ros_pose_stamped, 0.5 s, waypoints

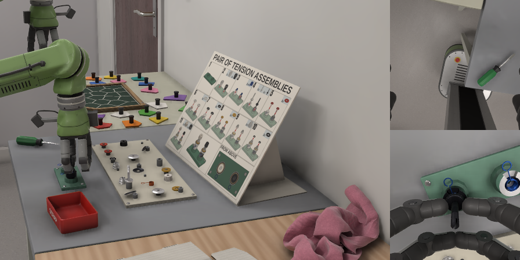R 405 -198 34, 6 -2 -100, 23 97 0, 12, tips 18 -13 131, 18 15 131, -18 6 130, -18 -6 130. L 369 197 201, 0 0 -100, 20 -98 0, 126, tips 18 74 147, 18 -74 147, -18 -74 147, -18 74 147. Base. Camera 261 -1535 587, 28 90 -32, 96 -29 2
right_pose: {position: {x: 0.4049, y: -0.1976, z: 0.0341}, orientation: {x: 0.118, y: 0.993, z: -0.004, w: 0.031}}
right_gripper: {position: 0.0120}
right_thumb: {thumb_x: 0.0184, thumb_y: -0.0134, thumb_z: 0.1312}
right_index: {index_x: 0.0184, index_y: 0.0146, index_z: 0.1312}
right_middle: {middle_x: -0.0184, middle_y: 0.0057, middle_z: 0.1297}
right_ring: {ring_x: -0.0184, ring_y: -0.0060, ring_z: 0.1297}
left_pose: {position: {x: 0.3688, y: 0.1974, z: 0.2013}, orientation: {x: -0.995, y: -0.102, z: 0.002, w: 0.001}}
left_gripper: {position: 0.1261}
left_thumb: {thumb_x: 0.0184, thumb_y: 0.0740, thumb_z: 0.1466}
left_index: {index_x: 0.0184, index_y: -0.0741, index_z: 0.1465}
left_middle: {middle_x: -0.0184, middle_y: -0.0741, middle_z: 0.1465}
left_ring: {ring_x: -0.0184, ring_y: 0.0741, ring_z: 0.1465}
base: {forward: 0.0000, left: 0.0000, turn_left: 0.000}

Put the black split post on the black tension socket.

right_pose: {position: {x: 0.3922, y: -0.2098, z: 0.0325}, orientation: {x: 0.600, y: 0.799, z: -0.020, w: 0.024}}
right_gripper: {position: 0.0000}
right_thumb: {thumb_x: 0.0184, thumb_y: -0.0055, thumb_z: 0.1270}
right_index: {index_x: 0.0184, index_y: 0.0026, index_z: 0.1241}
right_middle: {middle_x: -0.0184, middle_y: -0.0033, middle_z: 0.1246}
right_ring: {ring_x: -0.0184, ring_y: 0.0030, ring_z: 0.1246}
left_pose: {position: {x: 0.3689, y: 0.1978, z: 0.2013}, orientation: {x: -0.995, y: -0.102, z: 0.002, w: 0.001}}
base: {forward: -0.0001, left: 0.0000, turn_left: 0.000}
